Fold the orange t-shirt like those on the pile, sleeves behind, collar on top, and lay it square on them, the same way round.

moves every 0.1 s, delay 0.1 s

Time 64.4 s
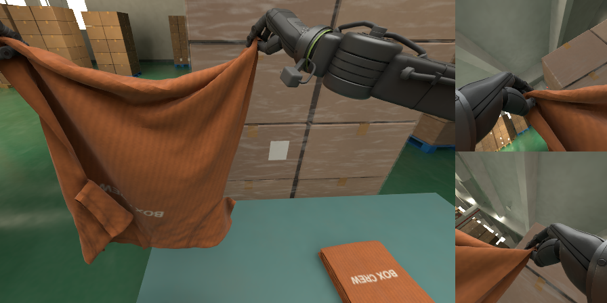C532 R517506360452542577477409536000t507544600i519544605m500550607r490540603l477542592e610528287 L426506332523548585501587450000t513456600i519447606m503451604r489456602l477454592e385514216 E483532

E561500
hold
hold
hold
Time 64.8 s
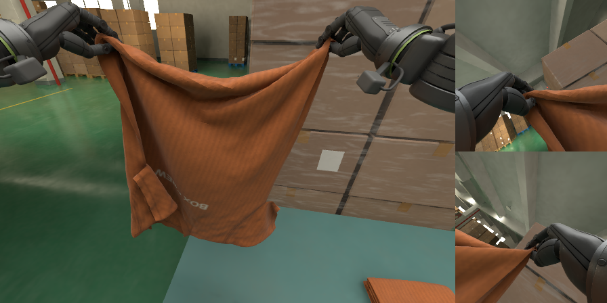C532 R547506353471543586486409540000t507544600i519544605m500550607r490540603l477542592e620528260 L452506347541548577490587451000t513456600i519447606m503451604r489456602l477454592e386514243 E496532

hold
hold
hold
L500499498
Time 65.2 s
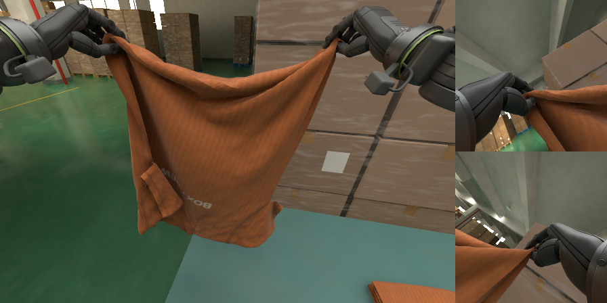C532 R548506352472542586486409540000t507544600i519544605m500550607r490540603l477542592e621528259 L454506347542548577489587451000t513456600i519447606m503451604r489456602l477454592e386514244 E497532

hold
hold
hold
hold
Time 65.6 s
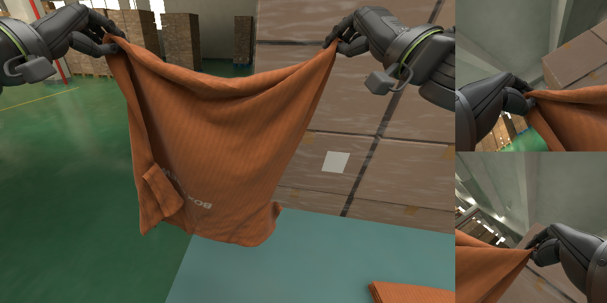C532 R548506352472543586486409540000t507544600i519544605m500550607r490540603l477542592e621528259 L454506347542548576489587451000t513456600i519447606m503451604r489456602l477454592e386514244 E497532

hold
hold
hold
hold
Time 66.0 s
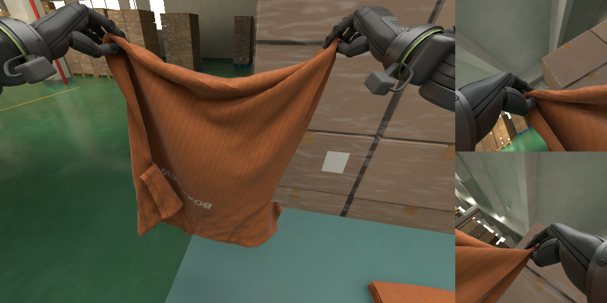C532 R548506352472542586486409540000t507544600i519544605m500550607r490540603l477542592e621528259 L454506347542548577489587451000t513456600i519447606m503451604r489456602l477454592e386514244 E497532

hold
hold
hold
hold
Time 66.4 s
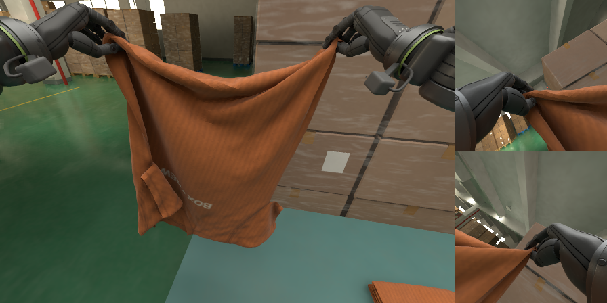C532 R548506352472543586486409540000t507544600i519544605m500550607r490540603l477542592e621528259 L454506347542548576489587451000t513456600i519447606m503451604r489456602l477454592e386514244 E497532

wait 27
R501499498 L498499498
R504499498 L496499498
R506499499 L495499498
R506499499 L494499498e496506501
